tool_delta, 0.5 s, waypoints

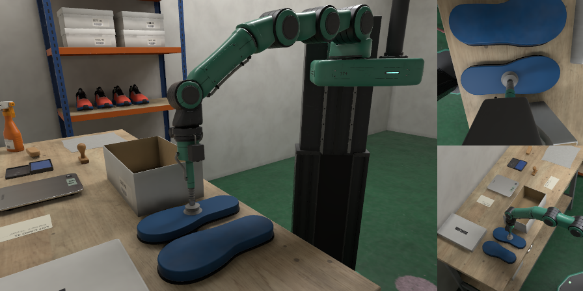R -71 346 622, 2 99 -14, -83 -6 -55, 0. Camera 370, -1 28 96, 100 3 0

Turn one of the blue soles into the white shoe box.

R502507373497501511500
